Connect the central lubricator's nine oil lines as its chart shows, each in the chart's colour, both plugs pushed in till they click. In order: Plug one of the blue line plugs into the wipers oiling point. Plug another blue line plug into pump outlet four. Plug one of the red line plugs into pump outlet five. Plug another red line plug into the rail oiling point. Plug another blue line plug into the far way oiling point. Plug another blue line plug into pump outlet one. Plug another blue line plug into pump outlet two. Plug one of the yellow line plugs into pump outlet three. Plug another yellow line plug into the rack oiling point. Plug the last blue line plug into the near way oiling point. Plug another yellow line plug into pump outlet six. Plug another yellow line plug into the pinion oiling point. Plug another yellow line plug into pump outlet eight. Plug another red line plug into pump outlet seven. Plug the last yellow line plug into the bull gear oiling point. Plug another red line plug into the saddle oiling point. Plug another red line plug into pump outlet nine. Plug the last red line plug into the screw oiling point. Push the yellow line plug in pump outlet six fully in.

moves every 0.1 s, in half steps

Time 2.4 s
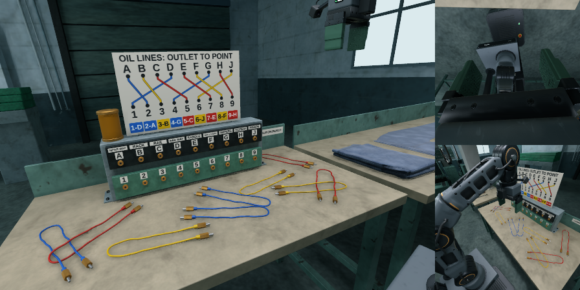C517 R575486393500600501581500558094e603478325

hold
B501500503
B504500512
B507500525
B510500538
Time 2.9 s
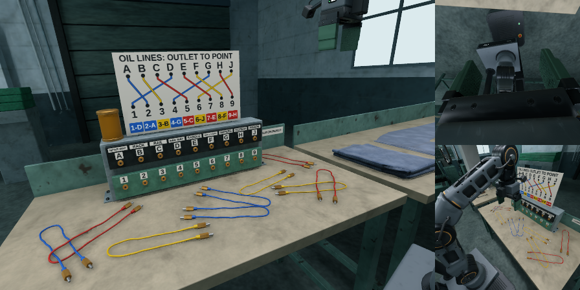C517 R571486393500600501579500561094e601478326

R499500499 B513501548
B516501557
R497500500 B518501563
B520501569
B522501574
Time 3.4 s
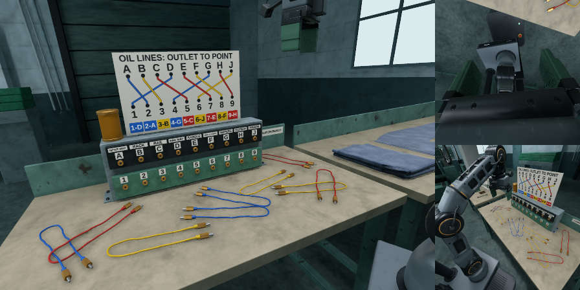C517 R543486387500600501561500579094e590478329

B522502576
B522502576
B521502572
R500500500 B520501568
B518501562
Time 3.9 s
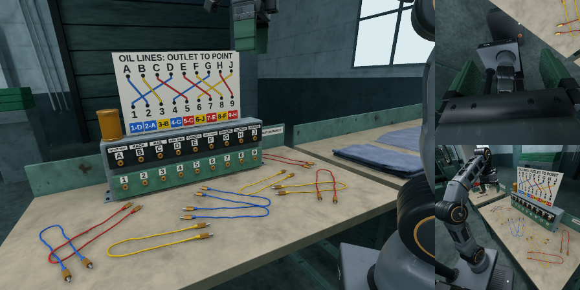C517 R515486372500600501537500593094e576478330

B516501555
B513501547
B510501536
B507501524
R501500501 B504500511
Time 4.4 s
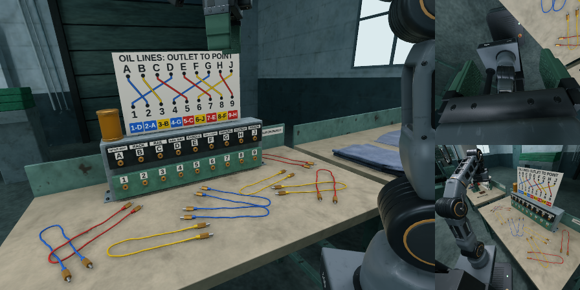C517 R502486361500600500523500597094e568478328

B503500506
B507501512
R499500501 B514501525
B522501537
R497500500 B529502547
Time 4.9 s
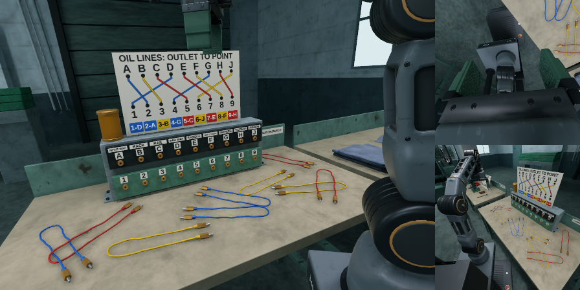C517 R491486355499600500514500599094e561478328

R499500499 B534502556
B538502562
B542503568
R499500499 B544503573
B544503573
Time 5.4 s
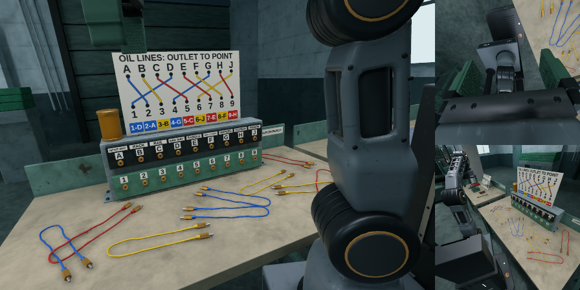C517 R463486330499600500488500599094e539478322

B543503572
B542503569
B539503564
B534502557
B528502546
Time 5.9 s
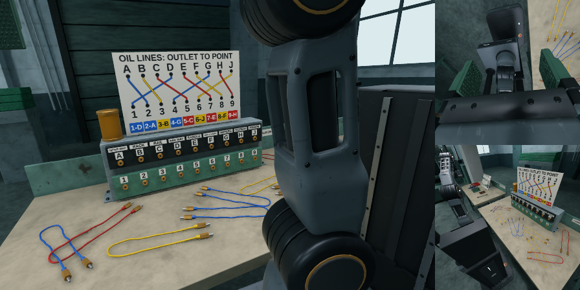C517 R443486300499600500464500593094e518478311

B523501536
B516501525
B508501514
R501500504 B497501505
B484501502
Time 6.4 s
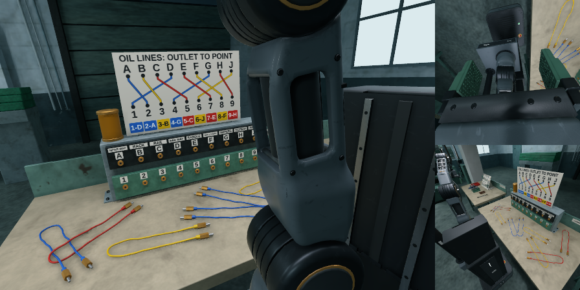C517 R440486293500600500459500591094e512478307

B472501505
B470500509
B478500509
hold
hold
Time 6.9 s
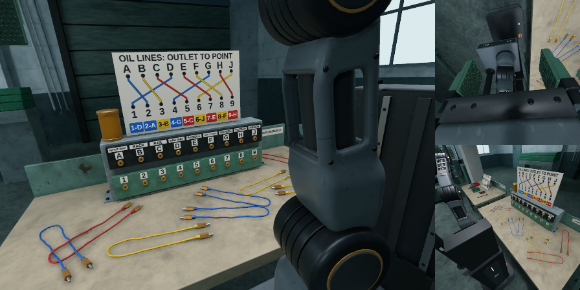C517 R451486296499600500457500590094e523478311

hold
hold
hold
hold
hold
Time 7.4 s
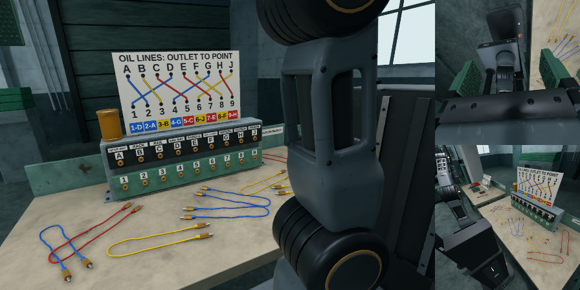C517 R450486296499600500457500591094e523478311

hold
hold
R505514520499502501460
R510532543499504501460
R515548568498508504460
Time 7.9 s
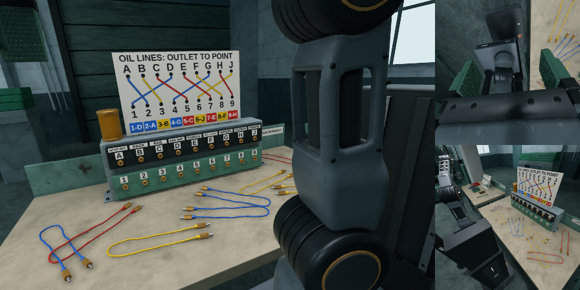C517 R451490301499600499459500591094e527478312

R517560585498512507500
R520568594498514507460
R521570598498514507460
R520572600498514507461
R520572600500516508500
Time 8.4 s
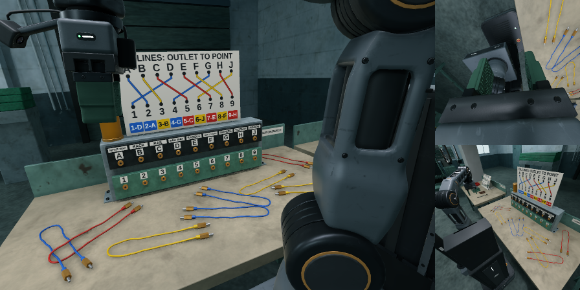C517 R457510329491600497472501596048e541478311

R521570598500518508500
R520570597498518510500
R518572598498518510500
R520572600501518510500
R520572600501520510500
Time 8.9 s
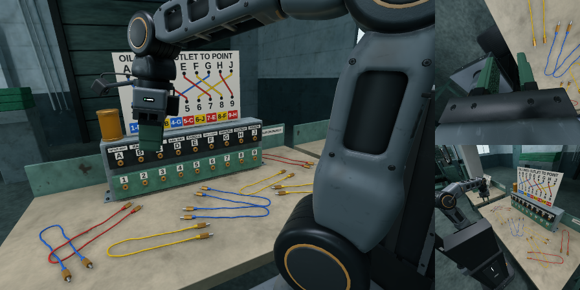C517 R463530356481598497489500599031e541478307

R520570600501520510500
R518570601501520510500
R518572601501520510500
R518572601501520510500
R518572601501520510500
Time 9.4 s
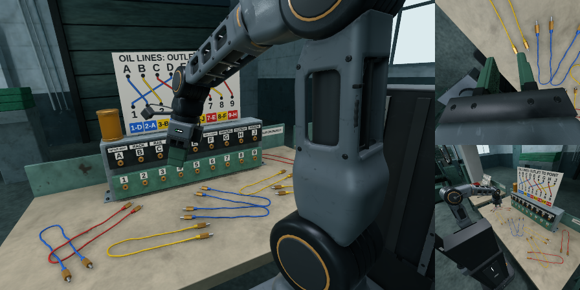C517 R469550384472596501508501600031e531478315

R518570598504518510500
R518570601504518510500
R520572602503518509500
R520572602503518509500
R518572601504518510500
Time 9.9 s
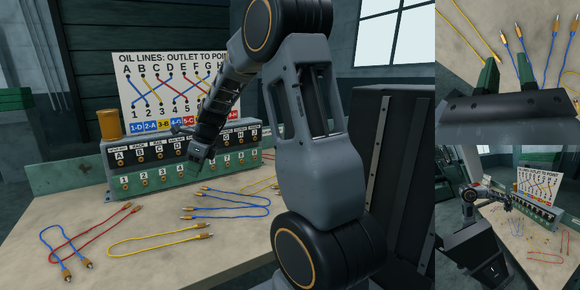C517 R474568409465593507522501597031e522482337

R518572601504516507500
R517572600504514507500
R513572595504512507500
R507568581503510506500
R501562562503508503500
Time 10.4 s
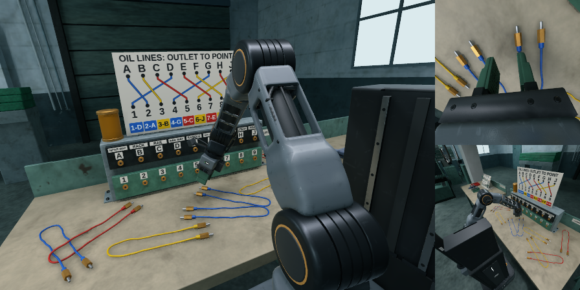C517 R479589436460590514535501594031e518495360

R495550541503506503500
R491536522
R493520510
hold
hold
hold
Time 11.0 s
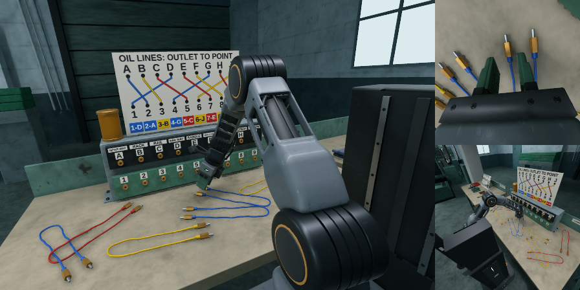C517 R478596440459590516537500593031e517501367

R493516504
R487532507
R484540507
R484538507501498499500
R489526505
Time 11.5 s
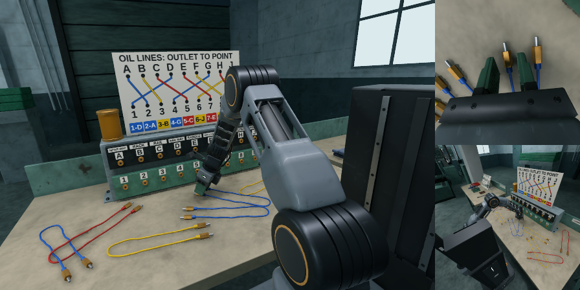C517 R475604442459590516536500593031e514506371

R491514503500500500500
R497506500
hold
R500500500
R500500500500500500469
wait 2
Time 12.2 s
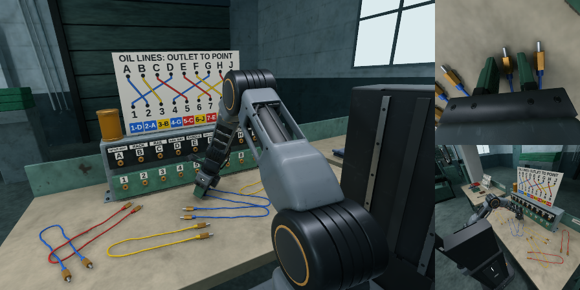C517 R474606442459590516536500593031e513507372

R500500500
hold
hold
hold
hold
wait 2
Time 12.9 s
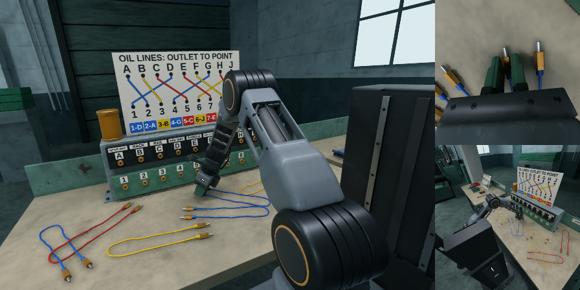C517 R474606442459590516536500593015e513507372

R501480501
R503454503500502500500
R511422509500516500500
R524402516500530500500
R542396527499542499500
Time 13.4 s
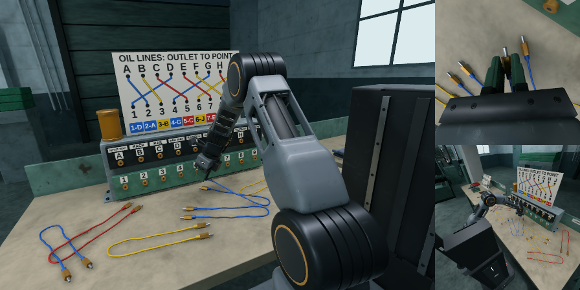C517 R478587445462590522551500586015e516500366

R558404539499550499500
R578422550500554500500
R590438558500554500500
R593450561500550500500
R587462558500542497500
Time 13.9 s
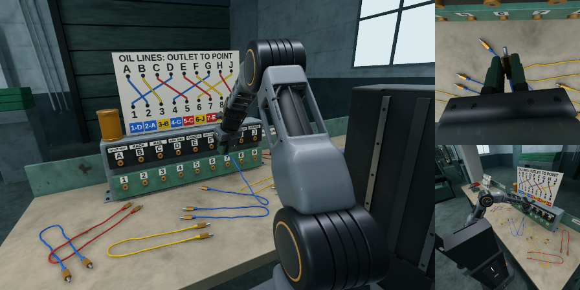C517 R501568459477590537585500552015e524495361

R562476554500532497500
R532490552500522500500
R507504543
R496510531
R495506515
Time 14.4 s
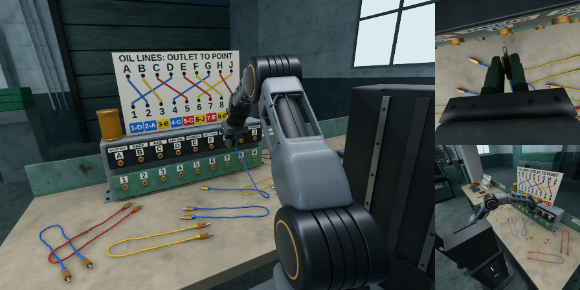C517 R507567470483591539592500540015e525501369

hold
hold
hold
hold
R500500500
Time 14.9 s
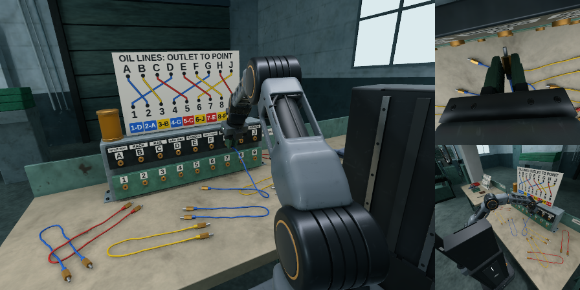C517 R507567470483590539591500540015e525501369

R500500503
R501500507
R501500510
R498500510
R495502510
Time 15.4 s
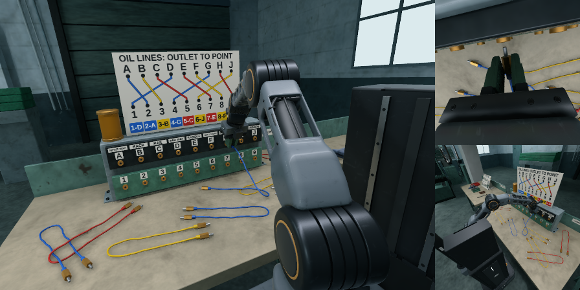C517 R507568473483590539591500540015e525503371

R494500511
R495500510
R495500510
R495500510
R494500511
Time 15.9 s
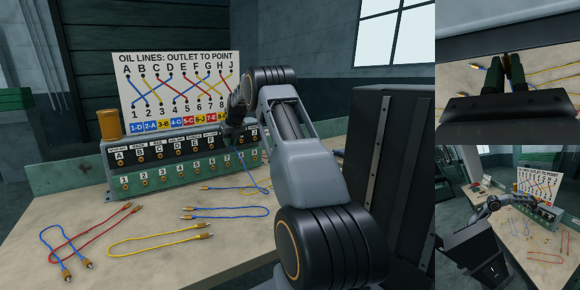C517 R506568475483591539591500540015e524506373

R493500513503502500500
R493500513
R492498515501500501500
R492498518
R491500517
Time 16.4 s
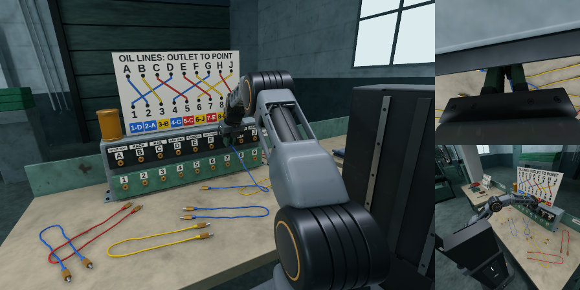C517 R505568477483591538592500540015e524509375

hold
R495498510
R497498506
R499498501
R500498497
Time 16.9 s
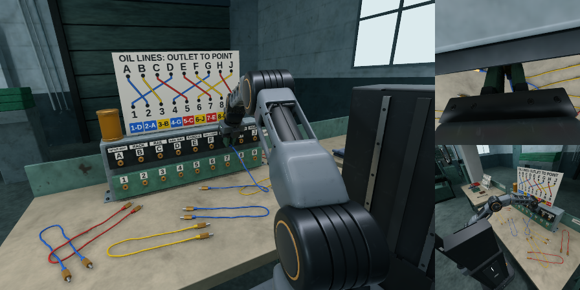C517 R505568477483590539592500540015e524508375

hold
hold
R499500499500500500516
R499500501
hold
hold
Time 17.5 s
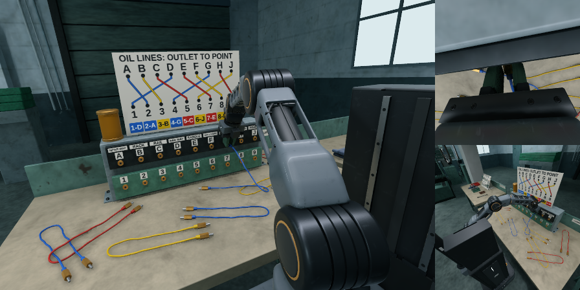C517 R505568477483590540592500540022e524508375

hold
hold
hold
hold
R502482493
R502460484500496500500
